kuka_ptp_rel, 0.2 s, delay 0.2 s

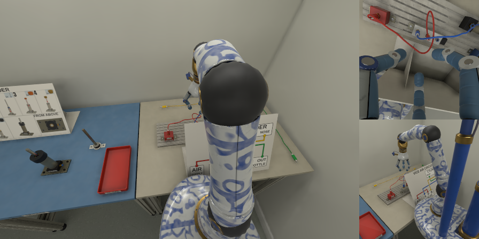R joints -32 15 -40 100 10 68 89, 481 -6 254, 0 -1 -100, -16 -99 1, 47, tips 0 -32 147, 28 16 146, -27 16 147. Torso joints 575. Base. Head -8 50. Camera 16 144 735, 64 -9 -77, -14 -99 0

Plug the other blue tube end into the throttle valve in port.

PTP_REL {A1 -0.01, A2 -0.06, A3 -0.01, A4 0.05, A5 -0.03, A6 -0.01, A7 -0.01}
GRIP(47.6)
SET_base({forward -1.1, left -35.3, turn_left -0.01})
